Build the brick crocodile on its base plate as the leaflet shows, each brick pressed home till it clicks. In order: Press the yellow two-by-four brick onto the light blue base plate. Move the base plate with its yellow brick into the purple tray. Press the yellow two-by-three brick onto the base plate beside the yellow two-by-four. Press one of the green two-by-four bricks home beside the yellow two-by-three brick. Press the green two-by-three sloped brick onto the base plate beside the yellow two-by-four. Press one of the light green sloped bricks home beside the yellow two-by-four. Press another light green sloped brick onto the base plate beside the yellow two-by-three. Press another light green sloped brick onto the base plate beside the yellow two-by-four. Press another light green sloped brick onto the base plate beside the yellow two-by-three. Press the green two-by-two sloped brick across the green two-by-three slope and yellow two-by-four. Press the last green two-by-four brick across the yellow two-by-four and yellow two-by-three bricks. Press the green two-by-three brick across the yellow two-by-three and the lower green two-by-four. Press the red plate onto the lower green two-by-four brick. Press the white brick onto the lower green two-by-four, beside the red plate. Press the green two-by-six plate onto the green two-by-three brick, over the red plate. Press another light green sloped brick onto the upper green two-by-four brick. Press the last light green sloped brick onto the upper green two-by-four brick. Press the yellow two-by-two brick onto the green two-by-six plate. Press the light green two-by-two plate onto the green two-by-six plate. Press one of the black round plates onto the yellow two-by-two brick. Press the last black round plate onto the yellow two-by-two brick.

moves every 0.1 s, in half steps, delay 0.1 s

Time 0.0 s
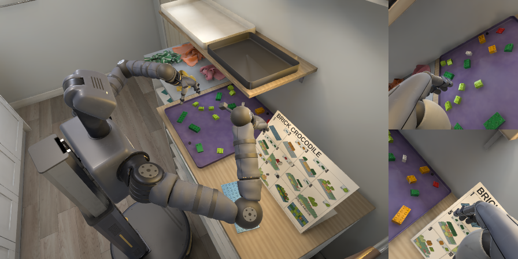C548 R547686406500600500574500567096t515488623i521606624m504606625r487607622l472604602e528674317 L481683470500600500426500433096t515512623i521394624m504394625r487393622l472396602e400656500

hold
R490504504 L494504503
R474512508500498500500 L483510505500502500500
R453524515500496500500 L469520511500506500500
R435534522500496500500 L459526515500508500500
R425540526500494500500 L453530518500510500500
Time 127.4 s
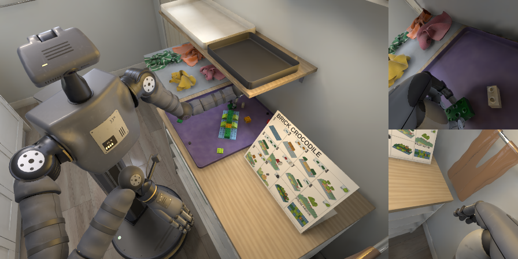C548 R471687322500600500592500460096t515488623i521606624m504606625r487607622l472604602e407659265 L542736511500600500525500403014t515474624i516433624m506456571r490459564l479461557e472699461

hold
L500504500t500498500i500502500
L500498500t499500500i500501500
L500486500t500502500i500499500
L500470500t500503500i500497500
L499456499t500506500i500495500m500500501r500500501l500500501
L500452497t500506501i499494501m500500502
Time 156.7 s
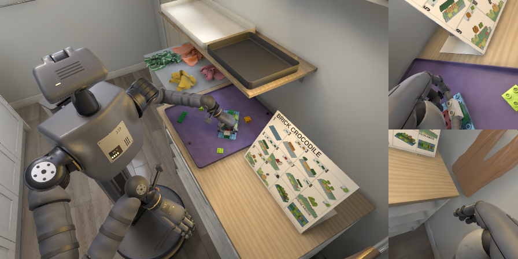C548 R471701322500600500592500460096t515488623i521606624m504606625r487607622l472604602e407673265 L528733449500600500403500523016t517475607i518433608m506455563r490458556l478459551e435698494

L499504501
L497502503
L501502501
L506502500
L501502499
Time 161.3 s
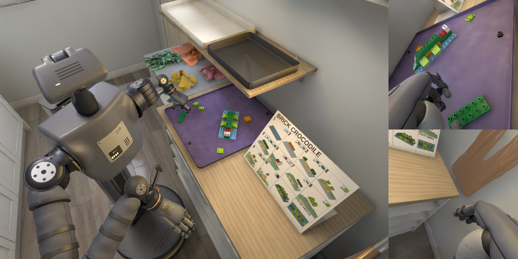C548 R471701322500600500592500460096t515488623i521606624m504606625r487607622l472604602e407673265 L464734495500600500408500539025t516481606i517425607m506456574r490460566l479461559e373678473

L500550500e506502506
L500536500
L500520500t500497500i500504500
L500510500500500500500t500496500i500505500
L499506499t501496500
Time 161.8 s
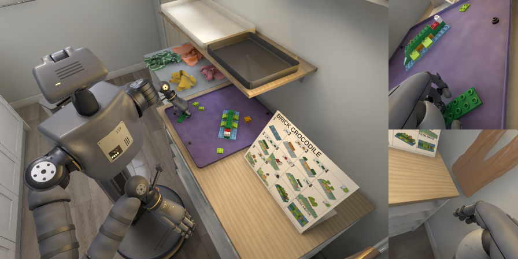C548 R471701322500600500592500460096t515488623i521606624m504606625r487607622l472604602e407673265 L464743495500600500408500539023t516480606i517427607m506456574r490460566l479461559e374679474

L500504500i501505500
Li501505500
Lt500497500
Lt500501500i499500500
Lt501493498i501507497m500500499r500500499l500500499
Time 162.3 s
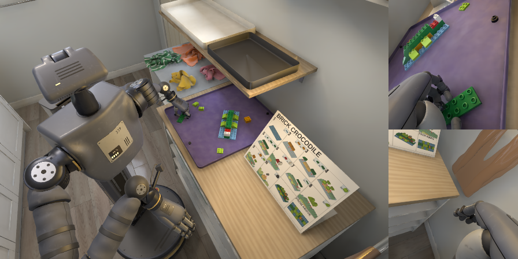C548 R471701322500600500592500460096t515488623i521606624m504606625r487607622l472604602e407673265 L464744495500600500408500539017t517477606i517433607m506456574r490460566l479461559e374680474

Lt501485495i502514493m500500497r500500497l500500497
L500496500t502478492i504519490l501500497
L500478500m500500497r500500497
L501454499t502477490i503521489m500500497r500500497l501499498e494492497
L514430492500498500500t502477489i500521488m500500497l501500498e499500499
L534424481499496499500m500500497r500500497l500500498e513524499
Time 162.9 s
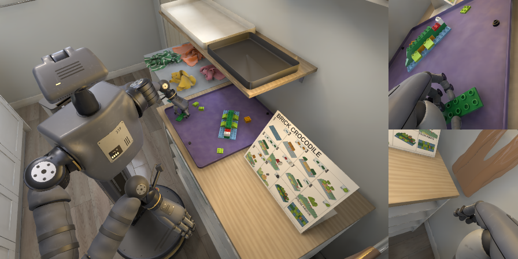C548 R471701322500600500592500460096t515488623i521606624m504606625r487607622l472604602e407673265 L465737494500600501408500539015t517475607i522434608m506456569r490460562l479460556e374678473

L558446468500496500500m500500497r500500497l500500498e540562500
L578476457499494501500e565590501
L591492453499492501500t502476487m500500497r500499498l500499498e575578513
L594498453500494500500e575552528
L590500451500494500500e576540532
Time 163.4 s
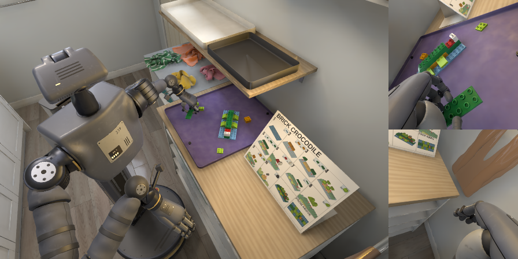C548 R471701322500600500592500460096t515488623i521606624m504606625r487607622l472604602e407673265 L483727484500600500406500534015t518476608i517434608m506456565r490460558l479460553e389695476

L588500450500494500500m500499498r500499498l500499499e580538528
L591498450501494499500
L592500451501494499500
L590500451500494500500i504521489r499498499l500499499
L590500451500494500500
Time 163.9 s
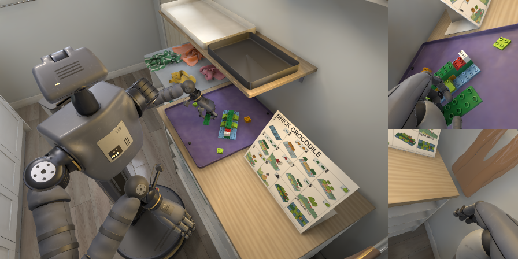C548 R471701322500600500592500460096t515488623i521606624m504606625r487607622l472604602e407673265 L508728471499600500404499529016t518476608i517434608m506455563r490458556l478459551e413704483

L590500451500494497500
L585502453500494497500
L567508462500494500500
L544514476i502522486
L520510489
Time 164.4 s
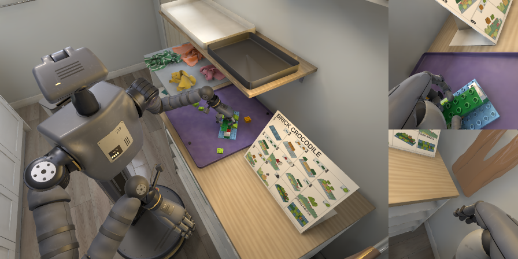C548 R471701322500600500592500460096t515488623i521606624m504606625r487607622l472604602e407673265 L529729460499600500403499524015t518474608i520433609m506455563r490457556l478458551e435709483

hold
hold
L499500499
hold
L500502500500498500500
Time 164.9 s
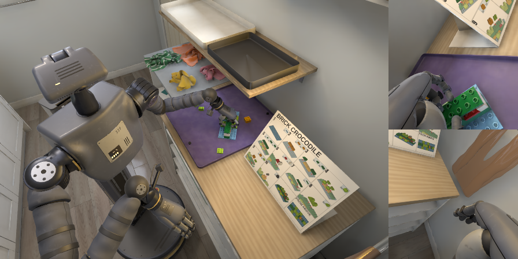C548 R471701322500600500592500460096t515488623i521606624m504606625r487607622l472604602e407673265 L531730459499600500403499523015t518475608i520433609m506455563r490457556l478458551e435709483

L500504503500496500500
L500506503
L500506500
L499506499
L500504497
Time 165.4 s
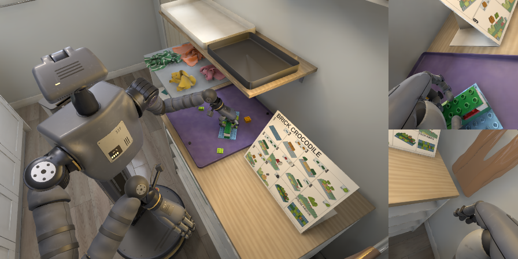C548 R471701322500600500592500460096t515488623i521606624m504606625r487607622l472604602e407673265 L531731459500600500402499522015t518475608i520433609m506455563r490457556l478458551e435709482

L503502500
L504502504
L500502506
L494502503
hold
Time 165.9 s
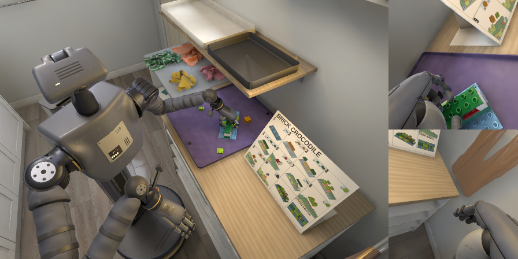C548 R471701322500600500592500460096t515488623i521606624m504606625r487607622l472604602e407673265 L531731460499600500402499522015t518475608i520433609m506455563r490457556l478458551e435709482

L499506499
L501516499503500509500
L501528499504500513500
L501534499500500500500
L500536500494500486500
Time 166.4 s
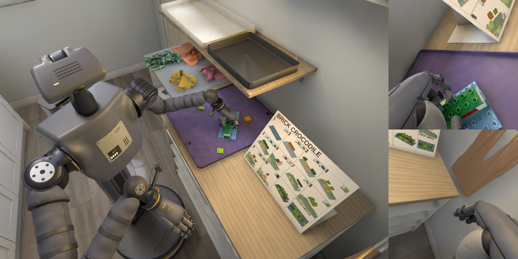C548 R470701322500600500592500460096t515488623i521606624m504606625r487607622l472604602e407672265 L531732460498600502402497522015t518475606i520433608m506455563r490457556l478458551e436709483

L500534500497500500500
L503534500504500518500t502478491i502523488
L503528500501500507500
L500528500496500490500e466516477
L499528501496500496500
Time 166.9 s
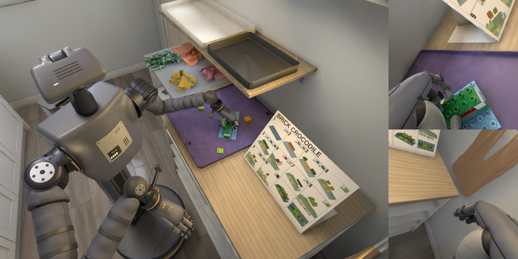C548 R470701322500600500592500460096t515488623i521606624m504606625r487607622l472604602e407673265 L531733460502600500402501522016t517474605i519432607m506455563r490457556l478458551e433710481

L501526501501500510500
L501526501503500514500
hold
hold
L500510500499500499500t501483494i501518492
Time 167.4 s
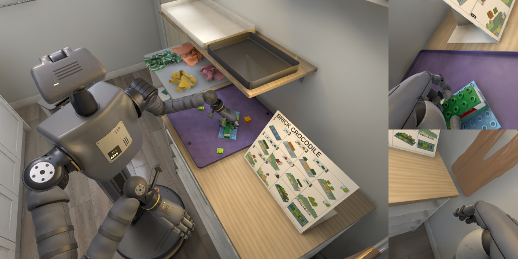C548 R470701322500600500592500460096t515488623i521606624m504606625r487607622l472604602e407673265 L531733460498600501402498521016t517475605i519432607m506455563r490457556l478458551e435710481

L500496500497500497500t500494499i500507498
L500494500497500497500t500501500i501500500
Lt501503499i502498499
L497494500t500504500i501496500
L499488499t500505501i500496500
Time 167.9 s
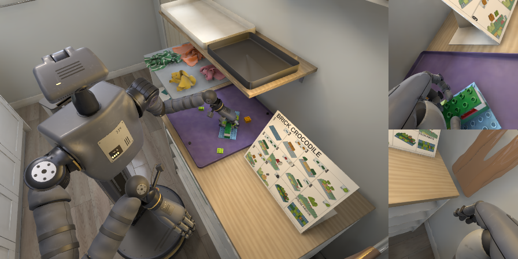C548 R471701322500600500592500460096t515488623i521606624m504606625r487607622l472604602e407672265 L530732459500600500402500521019t517477605i519430607m506455563r490457556l478458551e434710481

L500470500t500504500i499495500m500501505r500502504l500502504
L497454506501500499500t500502500i498496500m500501506r500501504l500501503
L481448527500500497500i498497500m500500506r500502507l501502506
L463454551499498499500i498499500m500500506r500500504l501500503
L447472572m500500506r500500504l500500503
